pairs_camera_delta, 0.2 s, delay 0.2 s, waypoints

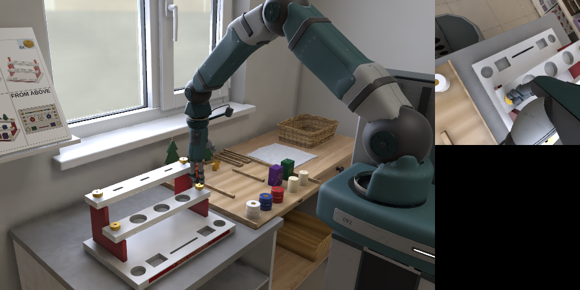R -35 60 1175, 21 56 80, -35 81 -48, 96, tips 15 -12 123, 24 106 124, 7 106 125. Base. Camera 1439, 3 -94 -35

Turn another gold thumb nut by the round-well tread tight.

position x=-12 y=+11 z=+8 rotation rx=+0.5 ry=-15.3 rz=-5.8 thumb thumb_x=+0 thumb_y=+0 thumb_z=+0 index index_x=+1 index_y=+0 index_z=+0 middle middle_x=+0 middle_y=+0 middle_z=+0 | base forward=+1 left=+0 turn_left=+0.0
